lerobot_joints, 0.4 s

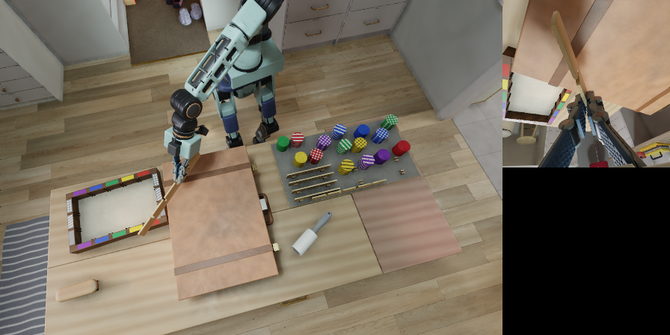R joints 3 35 -57 95 42 38 -19, 477 -457 275, 29 -41 -86, 82 57 0, 4. Torso joints 427. Base. Camera 862 -358 1116, -34 15 -93, 42 91 -1
{"j1.pos": 2.9, "j2.pos": 35.1, "j3.pos": -56.7, "j4.pos": 95.2, "j5.pos": 41.8, "j6.pos": 37.9, "j7.pos": -18.8, "grip.pos": 3, "t1.pos": 426.5, "forward.pos": 0.0, "left.pos": 0.0, "turn_left.pos": 0.0}

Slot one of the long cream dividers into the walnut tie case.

{"j1.pos": 13.4, "j2.pos": 45.4, "j3.pos": -58.8, "j4.pos": 82.4, "j5.pos": 42.8, "j6.pos": 43.6, "j7.pos": -6.7, "grip.pos": 0, "t1.pos": 426.5, "forward.pos": 0.0, "left.pos": 0.1, "turn_left.pos": 0.0}
